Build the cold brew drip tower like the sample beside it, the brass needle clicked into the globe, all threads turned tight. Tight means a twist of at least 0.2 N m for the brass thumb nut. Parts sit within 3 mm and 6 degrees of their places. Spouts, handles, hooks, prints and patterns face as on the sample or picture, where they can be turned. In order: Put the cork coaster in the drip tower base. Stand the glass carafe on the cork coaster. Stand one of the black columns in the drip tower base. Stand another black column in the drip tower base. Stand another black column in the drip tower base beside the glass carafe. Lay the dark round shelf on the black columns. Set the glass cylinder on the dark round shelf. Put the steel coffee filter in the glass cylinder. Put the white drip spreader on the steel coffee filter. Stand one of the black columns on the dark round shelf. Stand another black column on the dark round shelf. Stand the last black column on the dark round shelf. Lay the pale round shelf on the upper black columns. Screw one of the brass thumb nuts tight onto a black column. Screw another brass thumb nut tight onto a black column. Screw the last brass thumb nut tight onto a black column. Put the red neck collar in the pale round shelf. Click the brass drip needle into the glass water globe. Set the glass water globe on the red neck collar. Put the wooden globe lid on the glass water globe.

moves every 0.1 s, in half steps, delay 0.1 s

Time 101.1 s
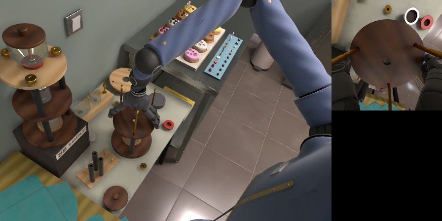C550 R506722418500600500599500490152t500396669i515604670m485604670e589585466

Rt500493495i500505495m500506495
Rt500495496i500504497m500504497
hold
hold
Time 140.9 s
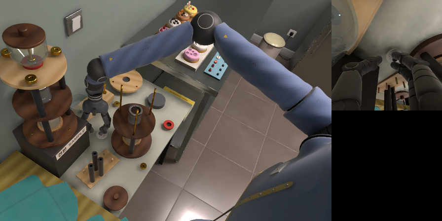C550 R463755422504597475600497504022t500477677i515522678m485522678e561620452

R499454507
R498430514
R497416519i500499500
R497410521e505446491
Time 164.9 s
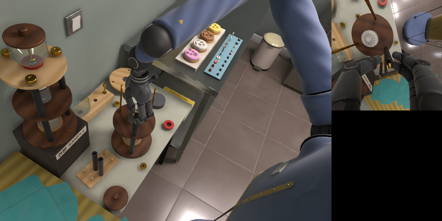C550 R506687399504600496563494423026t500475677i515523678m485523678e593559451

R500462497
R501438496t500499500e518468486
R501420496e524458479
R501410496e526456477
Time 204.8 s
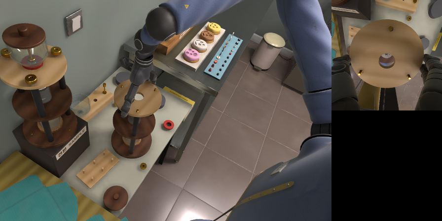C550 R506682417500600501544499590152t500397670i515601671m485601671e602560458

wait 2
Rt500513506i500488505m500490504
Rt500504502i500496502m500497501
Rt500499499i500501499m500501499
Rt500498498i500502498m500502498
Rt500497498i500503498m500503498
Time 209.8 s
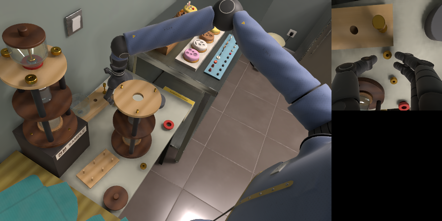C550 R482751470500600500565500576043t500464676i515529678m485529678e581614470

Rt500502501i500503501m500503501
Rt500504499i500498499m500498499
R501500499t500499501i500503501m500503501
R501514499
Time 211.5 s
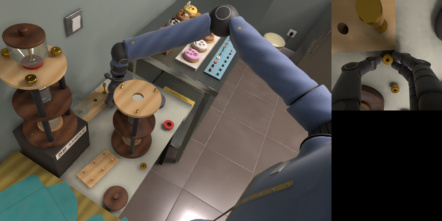C550 R482759470499600499565501576023t500477677i515522678m485522678e580621470

Rt500505500i500495500m500495500
Rt500502499i500498499m500498499
Rt500504498i500496498m500496498
Rt500507497i500494498m500494498
Rt500508497
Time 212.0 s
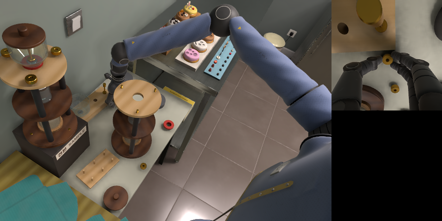C550 R482759470499600499565501576020t500478677i515520678m485520678e580621470

Rt500508497i500494498m500494498
hold
hold
hold
hold
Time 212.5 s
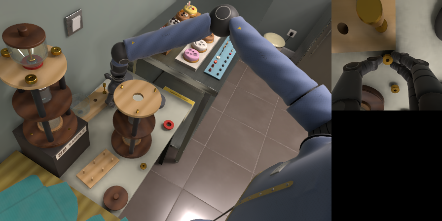C550 R482759470499600499565501576019t500478676i515520678m485520678e580621470

hold
R501496499
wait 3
R500478497
R500456497
R504432493500498500500
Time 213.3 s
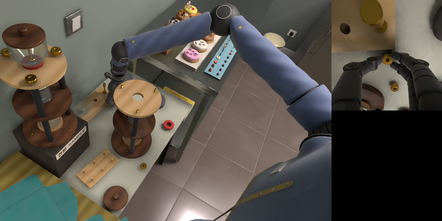C550 R482755470499600499565501576019t500478676i515520678m485520678e581618470

R506414487500496500500
R507402480501492499500
R509396475501490499500
R509394473499488499500
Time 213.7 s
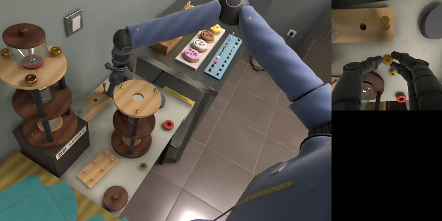C550 R483737467498600500562501579019t500478676i515520678m485520678e585608471

R510394474499488499500
R511394475499490499500
R511394473499490499500
R510394471500490497500e512434478
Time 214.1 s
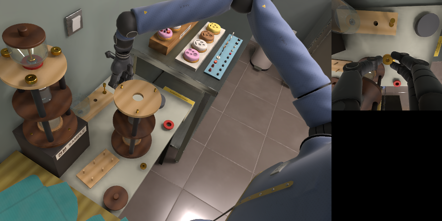C550 R486714462498600499555501583019t500478676i515520678m485520678e590593470

R511396473500490497500
R510396468499490499500
R512398465499490499500
R513400458501490499500
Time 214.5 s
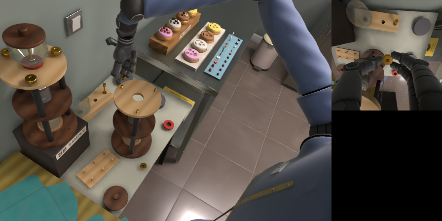C550 R488692456499600499548501587019t500478676i515520678m485520678e595578466

R514404451500492497500
R517412440
R520422430499498499500e513450474
R523440415e514438461
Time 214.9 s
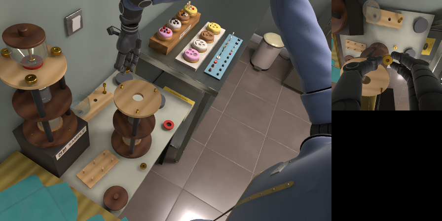C550 R492672444499600499544501590019t500478676i515520678m485520678e600566461

R523456405e508448464
R527470401501490499500e503470476
R529478402499478499500e500480482
R527484414497470497500
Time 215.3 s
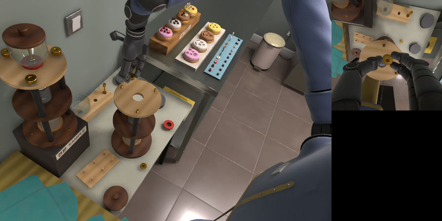C550 R498663424499600500539500592019t500478676i515520678m485520678e603554453

R524486425499466499500
R521488432499464499500
R520490440499464499500
R519492447499464499500
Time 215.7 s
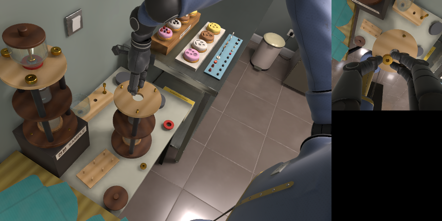C550 R503660406500600500510500600019t500478676i515520678m485520678e603548448

R517496454499464499500
R514516461499470499500
R510538468499476499500
R505544483499486499500e480516504
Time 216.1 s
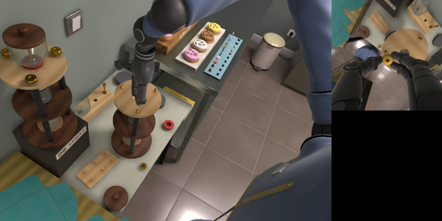C550 R506663399501600499488501599019t500478676i515520678m485520678e602547446

R503534494e485516505
R501518496500500500500
hold
hold
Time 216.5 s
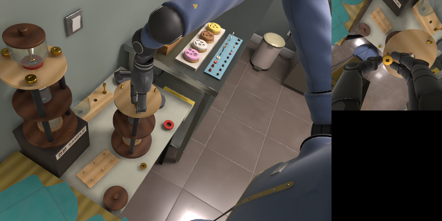C550 R507670397502600499484501599019t500478676i515520678m485520678e599549447

R501504496503500497500
R500514497504500496500
R498518496
R498518496
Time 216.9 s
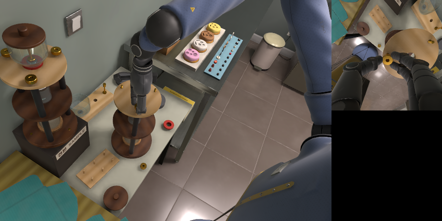C550 R507672397504600501484500599019t500478676i515520678m485520678e597550446

R501516496
R501514496
hold
hold
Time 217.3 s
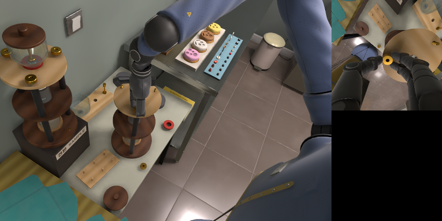C550 R507676397504600501484500599019t500479676i515520678m485520678e595552446

hold
hold
R503498497500502506500t500506498
R503498497499508510500t500505499i500495499m500495499
R503498497499526507500t500504499i500496499
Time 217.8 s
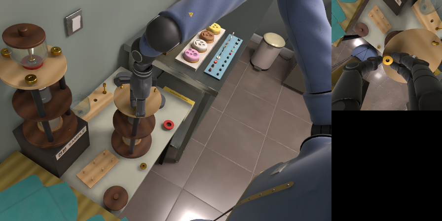C550 R507676397501600501486499599019t500479676i515520678m485520678e596552447

R500498497499548501500i500496499m500496499
R498500496500570500500t500504499i500497499
R498500496501588499500t500503499m500497499e492524515
R500498497500594500500
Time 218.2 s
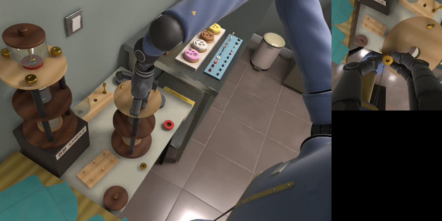C550 R507676397499600500537500593020t500478676i515520678m485520678e597557452

R500498497500596500500
R500500497500596500500e491526516
R500500497500596500500
R500498497500596500500i500498499
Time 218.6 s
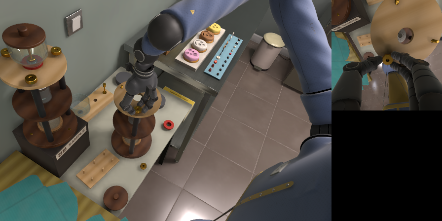C550 R506676398499600500586501552020t500478677i515520678m485520678e596561455

R499500499500596500500t500503499e492526515
R501500499500596500500
R501500499500596500500
R501500499499596499500e494526513
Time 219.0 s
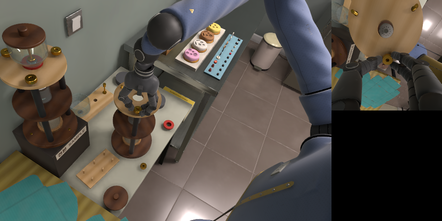C550 R506676398499600501598501480020t500477677i515520678m485520678e595566458

R501500499499594499500
R500500497500594500500
R500500497501592499500e492522509
R503498497501590499500e500492494
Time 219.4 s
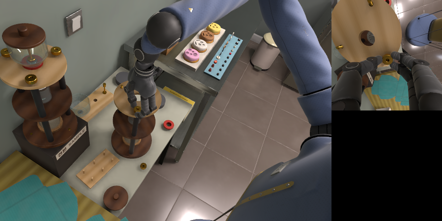C550 R506676398499600500553501415020t500478676i515520678m485520678e594572461

R503500497500590500500e507484493
R503498497500592500500
R503498497500594500500e496520510
R501500499500590500500e498514509
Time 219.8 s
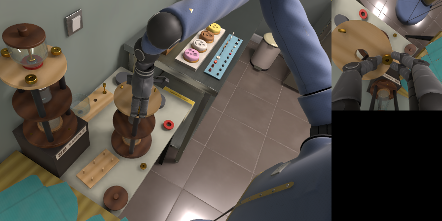C550 R507676398499600500494500400020t500477677i515520678m485520678e594571460

R501500496500586500500e504488496
R501498496500588500500e504490496
R501498496500592500500
R501500496500592500500e496522513
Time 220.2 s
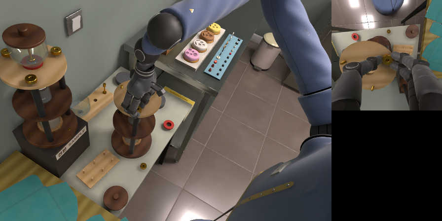C550 R507676398499600500425500434020t500477677i515520678m485520678e594571461

R501500496500588500500e500502503
R503498494500586500500e504484493
R503498494500588500500e501496499
R501500496500592500500
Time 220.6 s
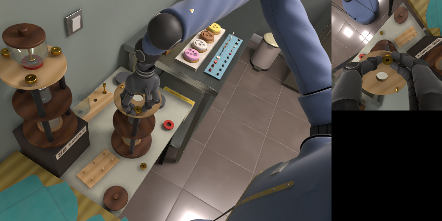C550 R507676398499600501400499496020t500478676i515520678m485520678e594570460

R500500497500580500500e501498499
R501498496500562500500e509464481
R500496494500538500500e508470485
hold
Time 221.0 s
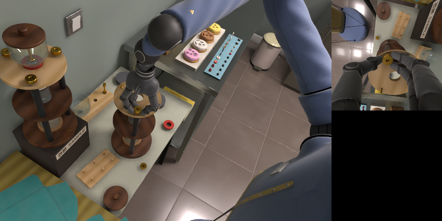C550 R507677398500600501410499543020t500478676i515521678m485520678e595566458

R500498497
hold
hold
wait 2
R500498494
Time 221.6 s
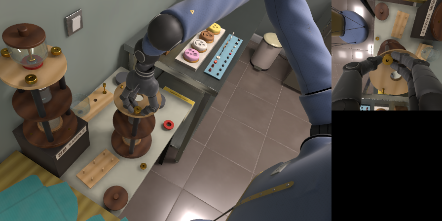C550 R507677398500600500410500543020t500478676i515521678m485520678e595566458

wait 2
Rt500502500i500499500m500498499
R500500494500496500500t500501500i500499500m500499500
Rt500499500i500501500m500501500
R501498496500492500500t500497500i500503500m500503500
R500498497500474500500t500496500i500504500m500504500
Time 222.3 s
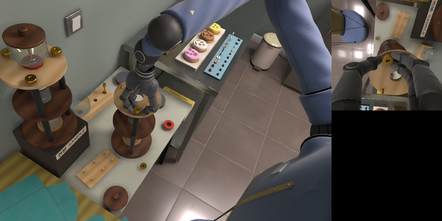C550 R507677398500600500409500541022t500477677i515521678m485521679e595566458

R500498497500452500500t500495500i500505500m500506500e504490496
R500498497500430500500
R501496499501414501500m500503500e507482490
R500496500501408501500
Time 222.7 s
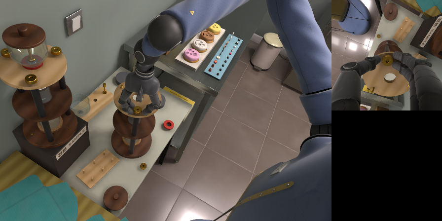C550 R507677398500600500400500499032t500472677i515526678m485527679e596562456

R499498499500406500500e504478487
R499498499500406500500m500499500
R499496499500406500500e505478486
R500498497500406500500
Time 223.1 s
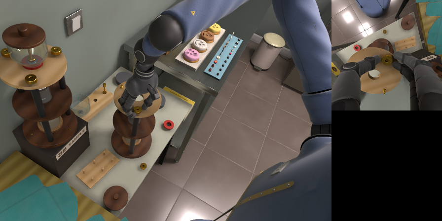C550 R507677398499600500426500433033t500472677i515527678m485527679e597557452

R500496497500406500500e503478481
R498498496500406500500
R498498496501406501500e502478480
R500498497501406501500
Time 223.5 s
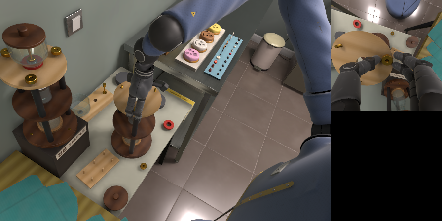C550 R507677398500600500490500401033t500472677i515527678m485527679e598551448

R500498497500406500500e502478480
R500496497500406500500
R498496496500406500500e502478477
R498498496500406500500
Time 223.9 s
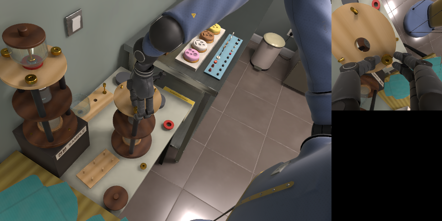C550 R506677398500600500559500419033t500472677i515527678m485527679e599545442

R500498494501404501500e502476474
R501498496501402501500
R501496496500400500500e501476472
R501498496500402500500
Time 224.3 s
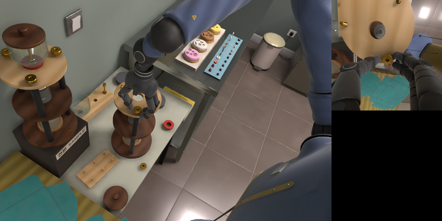C550 R506677398499600501596501472033t500472677i515527678m485527679e599541438

R501496496500402500500e503476470
R501498496500400500500
R501496496500402500500e500478467
R501498496500402500500
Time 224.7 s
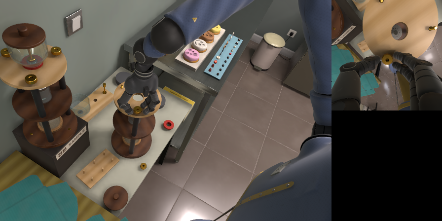C550 R507677397500600500588500547033t500472677i515527678m485527679e600535430

R501496496499402501500e501478466
R501498496500402500500
R500496497501402501500
R501498496500400500500e500482465
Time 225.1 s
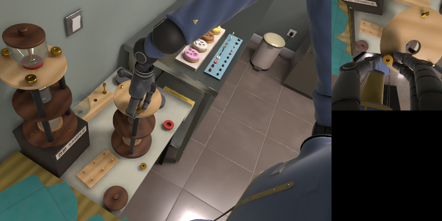C550 R507677397500600500532500595033t500472677i515527678m485527679e600529421

R503496500500400500500
R501498499500410500500
R501498496500426500500e498504509
R503498497500450500500e498518536
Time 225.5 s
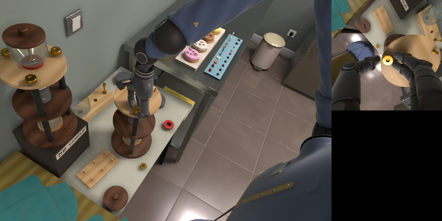C550 R507676397500600501453499588033t500472677i515527678m485527679e600525414

R501498501500476500500
R500498497
hold
hold
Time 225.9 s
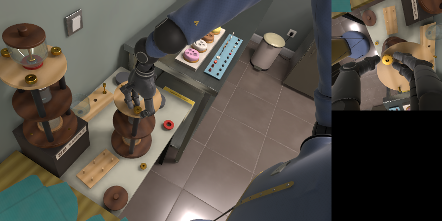C550 R507677398500600500439499579033t500472677i515527678m485527679e601527417

hold
hold
R500498500
R500498500
